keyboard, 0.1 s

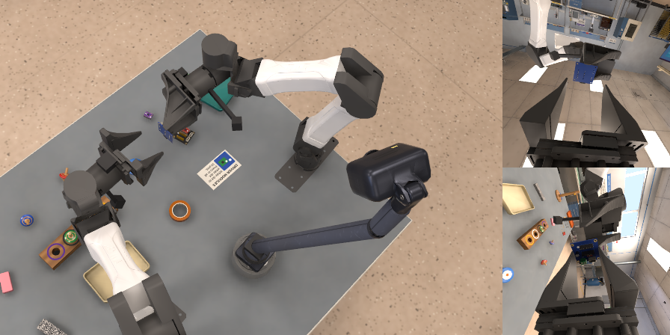R -24 1160 602, -74 6 -67, -2 -100 -6, 41. L -64 1164 564, 68 -7 73, -74 0 68, 62. Camera 1422, 12 90 41, 99 -13 0

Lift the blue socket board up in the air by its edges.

R> x10 L> x3
